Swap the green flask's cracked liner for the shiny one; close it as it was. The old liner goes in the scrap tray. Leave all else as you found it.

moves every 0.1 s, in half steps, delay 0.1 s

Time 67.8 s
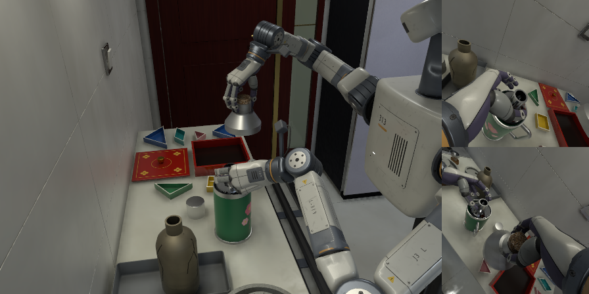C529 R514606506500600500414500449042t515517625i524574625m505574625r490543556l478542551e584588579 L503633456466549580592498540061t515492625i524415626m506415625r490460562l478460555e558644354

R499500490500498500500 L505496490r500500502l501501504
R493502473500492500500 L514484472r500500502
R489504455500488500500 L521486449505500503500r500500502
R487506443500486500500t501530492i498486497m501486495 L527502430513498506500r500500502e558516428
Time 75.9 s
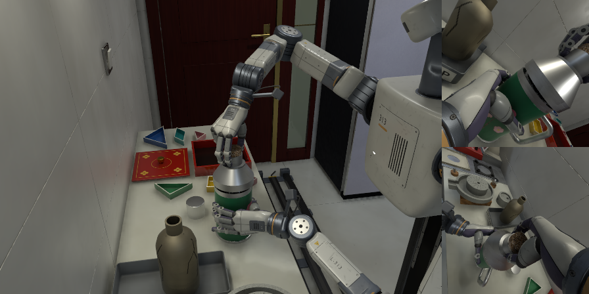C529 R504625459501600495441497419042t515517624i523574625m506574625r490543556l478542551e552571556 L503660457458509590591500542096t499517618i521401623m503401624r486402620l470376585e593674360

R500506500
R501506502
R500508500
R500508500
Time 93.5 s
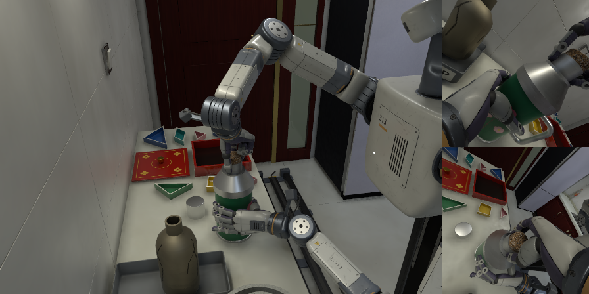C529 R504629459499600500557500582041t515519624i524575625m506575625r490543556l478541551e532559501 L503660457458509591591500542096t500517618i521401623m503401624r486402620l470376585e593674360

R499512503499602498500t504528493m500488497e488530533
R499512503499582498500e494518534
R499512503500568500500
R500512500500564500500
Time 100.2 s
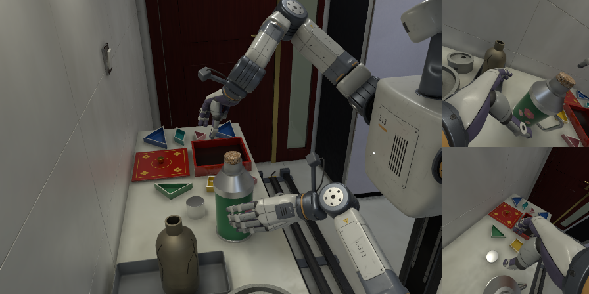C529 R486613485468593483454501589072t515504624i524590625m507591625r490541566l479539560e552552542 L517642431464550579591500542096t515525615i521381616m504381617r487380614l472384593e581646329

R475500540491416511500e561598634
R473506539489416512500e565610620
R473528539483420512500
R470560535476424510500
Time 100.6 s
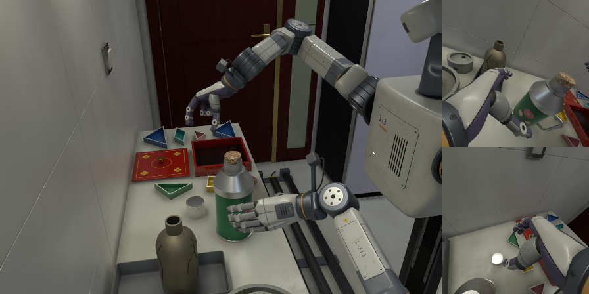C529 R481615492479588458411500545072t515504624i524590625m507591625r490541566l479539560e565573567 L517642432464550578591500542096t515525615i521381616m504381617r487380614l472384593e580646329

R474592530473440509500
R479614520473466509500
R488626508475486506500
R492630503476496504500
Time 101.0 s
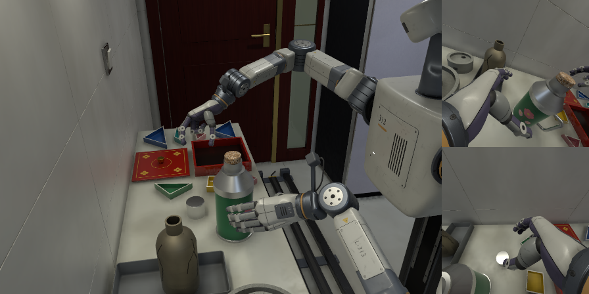C529 R478636495489578438401499516072t515504624i524590625m507591625r490541566l479539560e570589574 L517642432464550578591500542096t515525615i521381616m504381617r487380614l472384593e580646329

R494630500476500504500
R494628500478502503500
R496612499480502502500
R497588499485502501500
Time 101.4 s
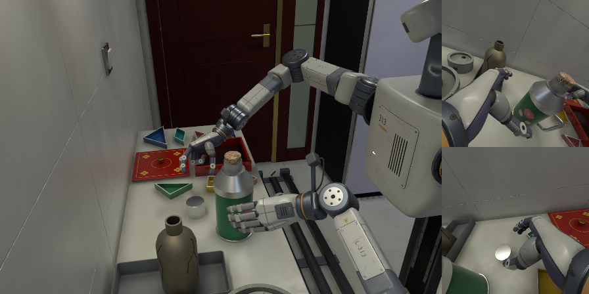C529 R476661494488567426401499516072t515504624i524590625m507591625r490541566l479539560e567599573 L517642432464550578591500542096t515525615i521381616m504381617r487380614l472384593e580646329

R498556501492502501500
R501524502496500501500
R501504502498500501500
hold
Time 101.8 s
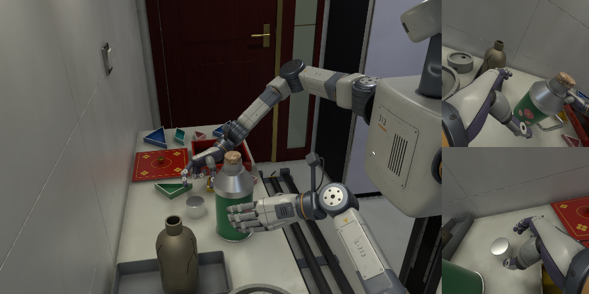C529 R476668494487563424401500516072t515504624i524590625m507591625r490541566l479539560e566605572 L517642432464550579591500542096t515525615i521381616m504381617r487380614l472384593e580646329

R498500501
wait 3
L500502500
hold
hold
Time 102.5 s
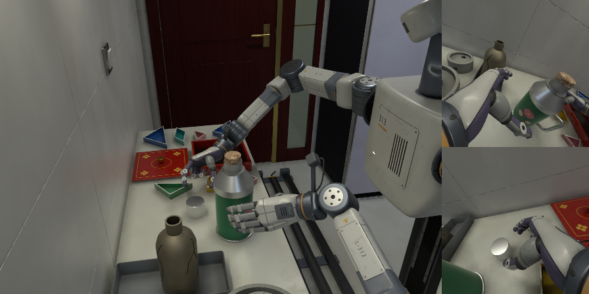C529 R476669494487563424401500516072t515504624i524590625m507591625r490541566l479539560e566605572 L517643432464550579591500542096t515525615i521381616m504381617r487380614l472384593e581646329

hold
R499514484t500498500i500502500m500502500
R495528466
R492538456
R491536453e485560480
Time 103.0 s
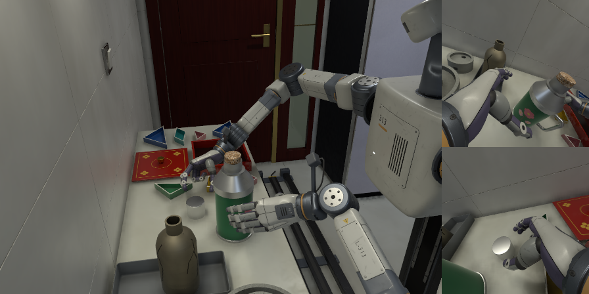C529 R476672489487563424401500516075t515502624i524592625m507592625r490541566l479539560e564612570 L517643432464550578591500542096t515525615i521381616m504381617r487380614l472384593e581646329

R494534456e489560478
R494530464e491552480 L500498500
R496516480
hold
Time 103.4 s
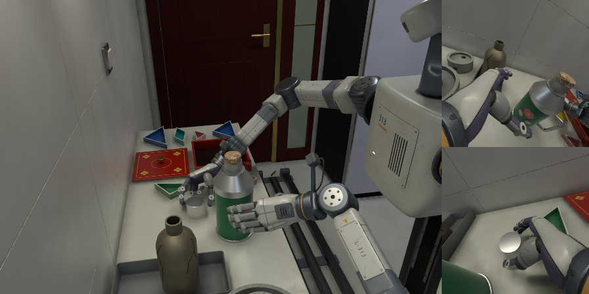C529 R474679481487563424401500516076t515502624i524592625m507593625r490541566l479539560e562622566 L517642432464550579591500542096t515525615i521381616m504381617r487380614l472384593e581646329

hold
R500500500
Rt500505500i500494500m499495500
hold
Ri500494500m500495500
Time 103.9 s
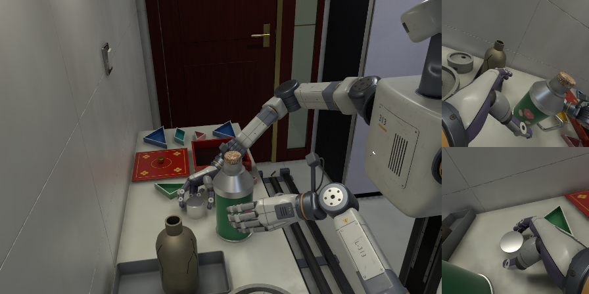C529 R474680481487563424401500516071t515504624i524589625m506590625r490541566l479539560e562622566 L517642432464550579591500542096t515525615i521381616m504381617r487380614l472384593e581646329

Rt500504500i500494500m500495500
Rt500504500i500494500m500495500
Rt500504500i500494500m500495500
Rt500504500i500495500m500495500
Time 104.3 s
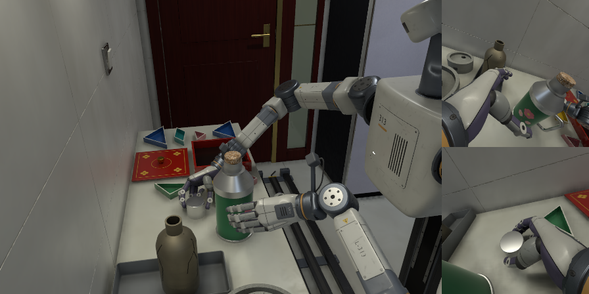C529 R474680481487563424401500516059t515509624i524582625m506584625r490541566l479539560e562622566 L517642432464550579591500542096t515525615i521381616m504381617r487380614l472384593e581646329

Rt500504500i500495500m500495500
Rt500499500i500501500m500495500
Rt501500500i500500501m500500501
Rt501509500i500497500m500498500r500500499l500500499
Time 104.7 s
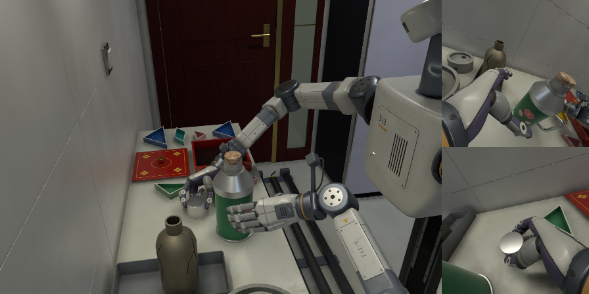C529 R474680481487563424401500516056t515509624i524580625m506580625r490541566l479539560e562622566 L517642432464550579591500542096t515525615i521381616m504381617r487380614l472384593e581646329

Rt501518498i499492499m500494498r500500497l500500497
R500496500t501522497i499489498m500491497l501500497
R500474500r500500497
R500448500t501521497i499488499m500489498r500500497l501501498
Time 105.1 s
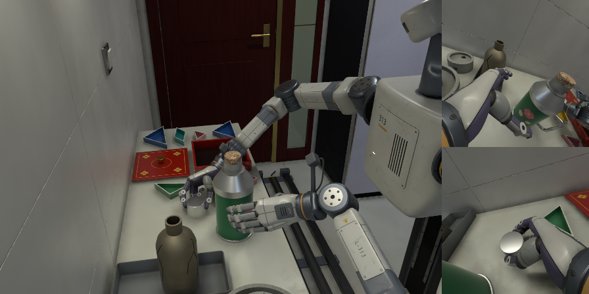C529 R474679481487563424401500516053t515512624i523579625m506580625r490540563l479540557e562621566 L517642432464550578591500542096t515525615i521381616m504381617r487380614l472384593e581646329

R500422500l501500498
R500404500r500500497l500500498
R500394500l500500498
R502392499r500501497l500500498
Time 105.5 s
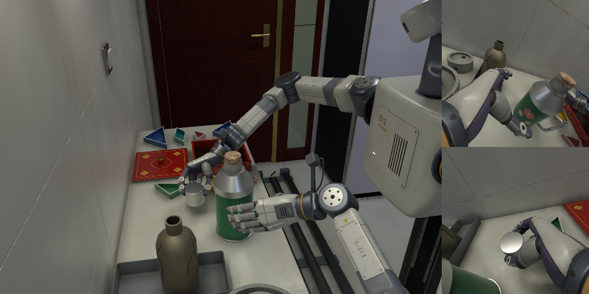C529 R474661481487563424401500517053t515512624i524579626m506579625r490540560l479540555e563610569 L517642432464550579591500542096t515525615i521381616m504381617r487380614l472384593e581646329

R501394497
R501394497r500501498l500501498
R508396493
R519398487
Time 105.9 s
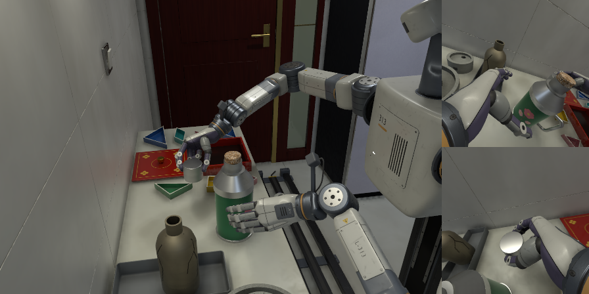C529 R474638480487563424401500517053t515512624i524579626m506579625r490541558l478541553e564603571 L517642432464550579591500542096t515525615i521381616m504381617r487380614l472384593e581646329

R536406475500498500500r500501499l500501499
R551416464e504474505
R563434456500498500500
R574448450500496500500t500521497r499501499l500500499
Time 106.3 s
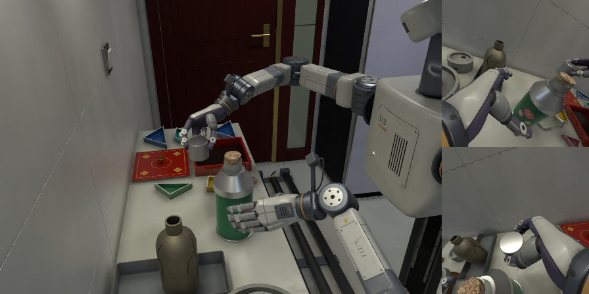C529 R483619474488563424401500516053t515512624i524579626m506579625r490542556l478542551e566598572 L517642432464550579591500542096t515525615i521381616m504381617r487380614l472384593e581646329

R579462446
R579470446500496500500
R565480455
R549484465
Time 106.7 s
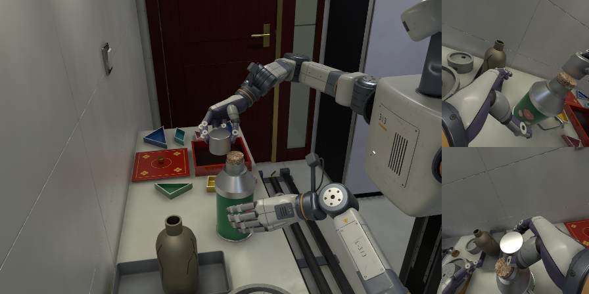C529 R500611464489564424401499514053t514512624i524579626m506580625r490543556l478542551e564596571 L517642432464550578591500542096t515525615i521381616m504381617r487380614l472384593e581646329

R525492481499498498500
Rt503521497
hold
hold
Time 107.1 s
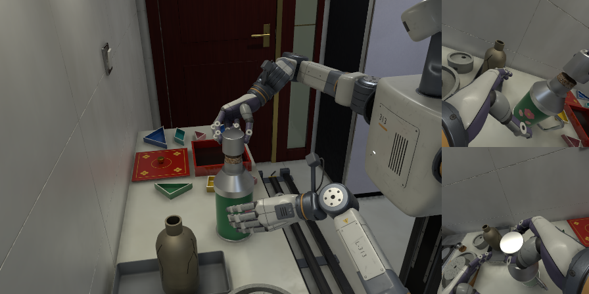C529 R504610460490564423401500513053t514512624i524579626m506579625r490543556l478542551e563596570 L517642432464550579591500542096t515525615i521381616m504381617r487380614l472384593e581646329

R500500500
hold
R501500497
R501498497
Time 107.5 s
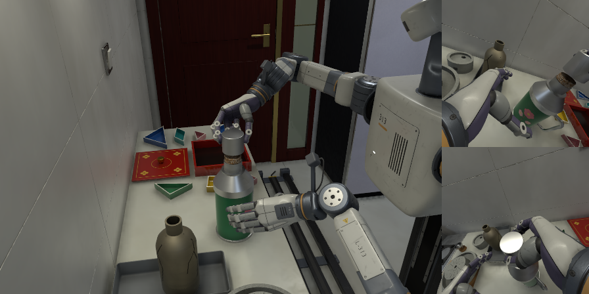C529 R504610460490564423401500513053t515511624i524579626m506579625r490543556l478542551e563596570 L517642432464550579591500542096t515525615i521381616m504381617r487380614l472384593e581646329

hold
hold
hold
R498516501499500503500
R496532501
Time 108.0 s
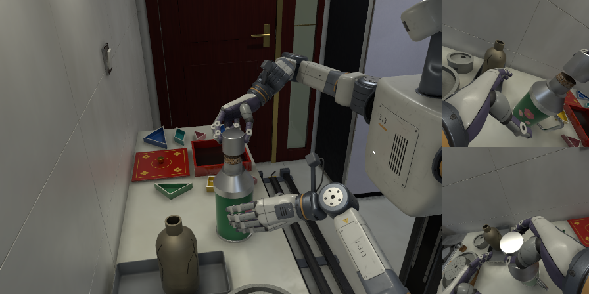C529 R505610460490563423401500513053t515511624i524579626m506579625r490543556l478542551e563596570 L517642432464550579591500542096t515525615i521381616m504381617r487380614l472384593e581646329

R498544501498500501500
R500546500
R500542500e504508505
R500534500e503504501
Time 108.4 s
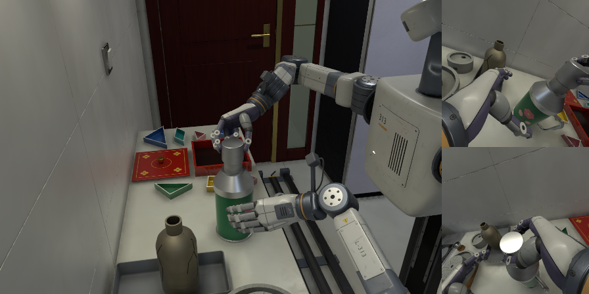C529 R504619460490563423401499513053t515511624i524579626m506579625r490543556l478542551e564599571 L517642432464550578591500542096t515525615i521381616m504381617r487380614l472384593e581646329

R500524500
R500518500
R500512500
hold
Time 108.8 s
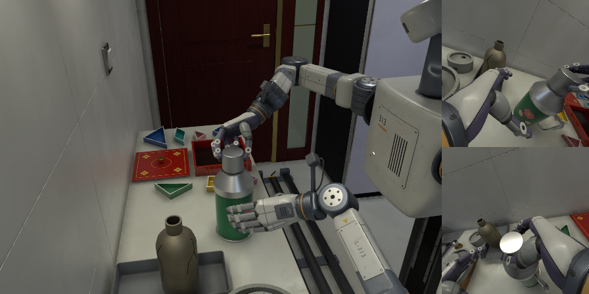C529 R504624460490563423401499513053t515511624i524579626m506579625r490543556l478542551e564600571 L517642432464550579591500542096t515525615i521381616m504381617r487380614l472384593e580646329

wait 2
Rt501511499i500494499m500495499
Rt499500500i500499500m500499500
Rt500498500i500502500m500502500
Rt500496500i500505500m500504500
Rt500491500i500513500m500511500r500499502l500499501
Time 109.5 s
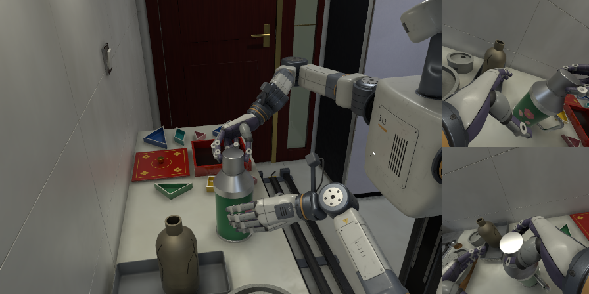C529 R504624460490563423401499513058t515509624i524581626m507581625r490543556l478542551e564600571 L517642432464550579591500542096t515525615i521381616m504381617r487380614l472384593e580646329

Rt500488500i500515500m500514500r501497503l501497503
Rt500492500i500510500m500511500r500498506l500499504
Rt500497500m500505500r500499504l501499503
R501492510r500500503l501500506
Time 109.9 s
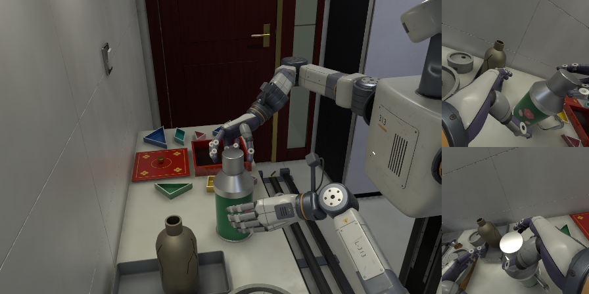C529 R504624460490563423401499513082t515498624i524594626m507595625r490540561l478540554e564600571 L517642432464550579591500542096t515525615i521381616m504381617r487380614l472384593e580646329

R504480526r500501504
R508466542
R507456553r500500502
R506452557r500500502
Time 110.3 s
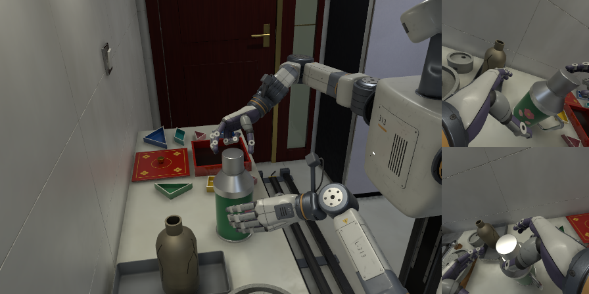C529 R505618468490563423401499513081t515499625i524594626m507595625r490541564l479539559e573598575 L517642432464550579591500542096t515525615i521381616m504381617r487380614l472384593e581646329

R507450559
R507450559r500500501
R509452558
R507456553
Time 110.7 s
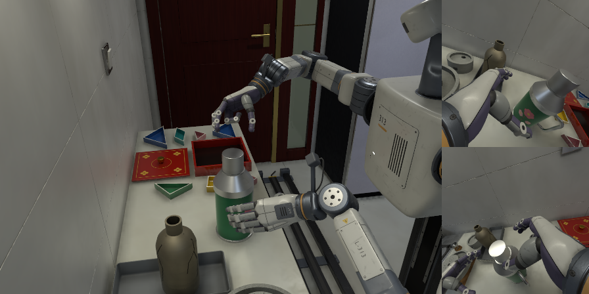C529 R507607480490563423401499513081t515499625i524594626m507595625r490541566l479539559e585597580 L517642432464550579591500542096t515525615i521381616m504381617r487380614l472384593e581646329

R506464542
R503478528
R500492513
R499498503
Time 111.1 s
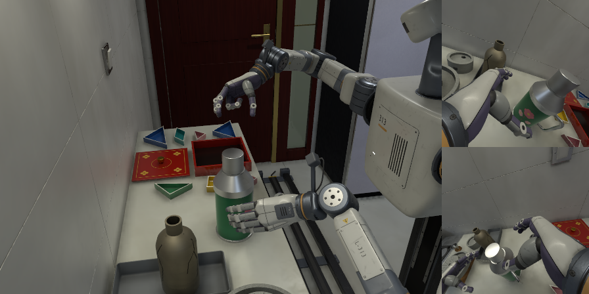C529 R508602487490563423401499513081t515499625i524594626m507595625r490541566l479539559e590597581 L517642432464550579591500542096t515525615i521381616m504381617r487380614l472384593e581646329

hold
hold
hold
hold
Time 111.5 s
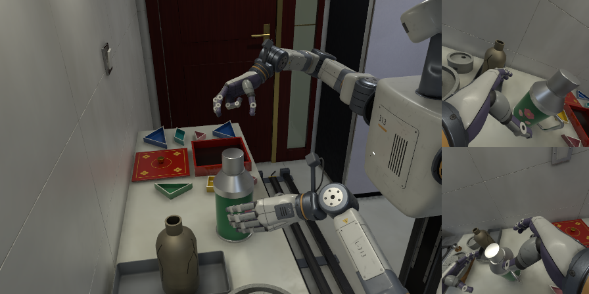C529 R508602487490563423401499513081t515499625i524594626m507595625r490541566l479539559e590597581 L517642432464550579591500542096t515525615i521381616m504381617r487380614l472384593e580646329

hold
hold
hold
hold
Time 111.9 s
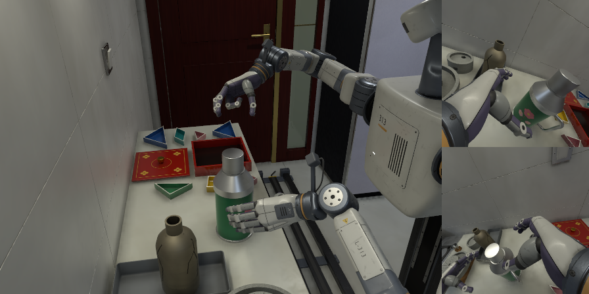C529 R507602487490563423401499513081t515499625i524594626m507595625r490541566l479539559e590597581 L517642432464550579591500542096t515525615i521381616m504381617r487380614l472384593e580646329

done
